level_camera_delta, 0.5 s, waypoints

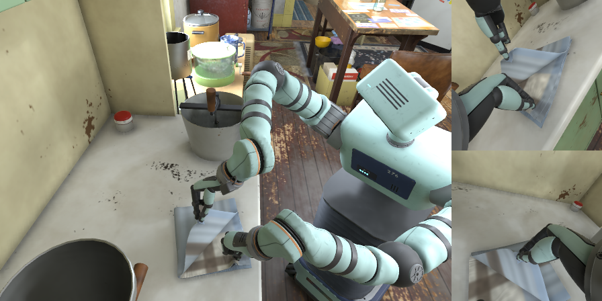R -57 543 402, -17 89 -42, -81 11 58, 0, tips 13 33 106, 14 44 106, 5 38 53. L 30 609 339, 1 100 6, 93 2 -36, 0, tips 12 -36 105, 14 -43 106, 5 -37 55. Camera 625, 1 65 76, 100 -1 0

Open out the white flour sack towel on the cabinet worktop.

R500500500t501513496i502489496m500500500 L500476500t502492497i501508497m500499497
